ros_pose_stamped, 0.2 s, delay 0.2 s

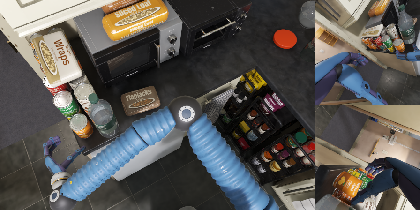R 700 239 1018, 64 -65 -41, 71 71 -1, 91, tips 14 -12 143, 23 94 142, 6 94 142, -10 95 137. L 700 491 1266, 0 0 -100, -87 49 0, 116, tips 15 27 139, 23 -111 142, 6 -111 142, -10 -112 137. Camera 304 64 1977, 36 -20 -91, -48 -88 0
right_pose: {position: {x: 0.7002, y: 0.2391, z: 1.0183}, orientation: {x: 0.318, y: 0.778, z: -0.213, w: 0.498}}
right_gripper: {position: 0.0911}
right_thumb: {thumb_x: 0.0145, thumb_y: -0.0123, thumb_z: 0.1434}
right_index: {index_x: 0.0229, index_y: 0.0935, index_z: 0.1422}
right_middle: {middle_x: 0.0059, middle_y: 0.0941, middle_z: 0.1421}
right_ring: {ring_x: -0.0105, ring_y: 0.0948, ring_z: 0.1374}
left_pose: {position: {x: 0.7001, y: 0.4913, z: 1.2656}, orientation: {x: 0.504, y: -0.864, z: 0.002, w: 0.001}}
left_gripper: {position: 0.1162}
left_thumb: {thumb_x: 0.0152, thumb_y: 0.0269, thumb_z: 0.1388}
left_index: {index_x: 0.0230, index_y: -0.1109, index_z: 0.1422}
left_middle: {middle_x: 0.0060, middle_y: -0.1108, middle_z: 0.1421}
left_ring: {ring_x: -0.0105, ring_y: -0.1115, ring_z: 0.1375}

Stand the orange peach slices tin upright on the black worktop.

right_pose: {position: {x: 0.7056, y: 0.2349, z: 1.0155}, orientation: {x: 0.317, y: 0.776, z: -0.211, w: 0.502}}
right_gripper: {position: 0.0910}
right_thumb: {thumb_x: 0.0149, thumb_y: -0.0115, thumb_z: 0.1436}
right_index: {index_x: 0.0229, index_y: 0.0937, index_z: 0.1422}
right_middle: {middle_x: 0.0060, middle_y: 0.0942, middle_z: 0.1421}
right_ring: {ring_x: -0.0105, ring_y: 0.0946, ring_z: 0.1374}
left_pose: {position: {x: 0.6995, y: 0.4972, z: 1.2664}, orientation: {x: 0.501, y: -0.865, z: 0.002, w: 0.002}}
